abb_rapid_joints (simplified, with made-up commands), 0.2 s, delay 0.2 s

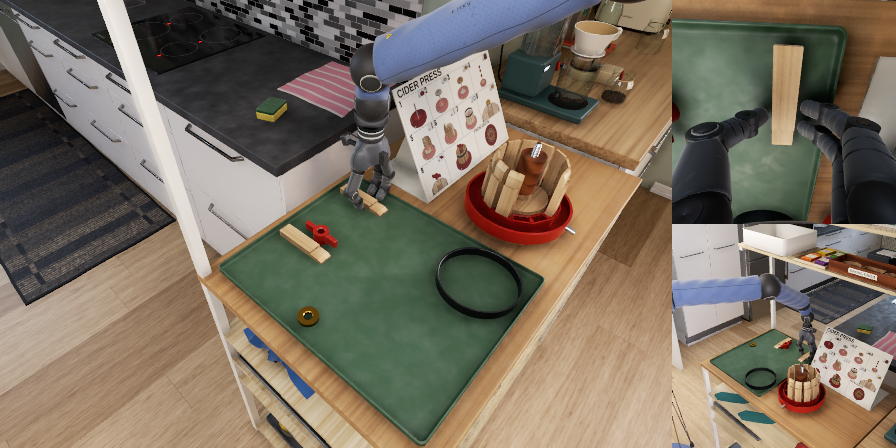R joints 91 16 -131 60 -54 20 -144, 961 -211 30, -1 0 -100, 23 -97 0, 40, tips 0 -32 176, 15 31 178, -15 30 178. Torso joints 904. Base. Camera 295 295 736, 61 -38 -69, -53 -85 -1
MoveAbsJ [90.9,16.5,-131.2,59.6,-53.8,19.9,-143.7], v10, fine, tool0;
g_MoveTo 40.1;
Set_thumb [0.0,-32.1,176.2];
Set_index [15.2,30.7,177.6];
Set_middle [-15.2,30.2,177.7];
Set_torso [903.7];
Set_base [0.0,0.0,0.0];

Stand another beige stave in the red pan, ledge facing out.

MoveAbsJ [90.6,16.4,-131.3,59.4,-53.6,19.8,-143.8], v10, fine, tool0;
g_MoveTo 34.7;
Set_thumb [0.0,-28.1,176.1];
Set_index [15.2,26.7,177.5];
Set_middle [-15.2,26.2,177.7];
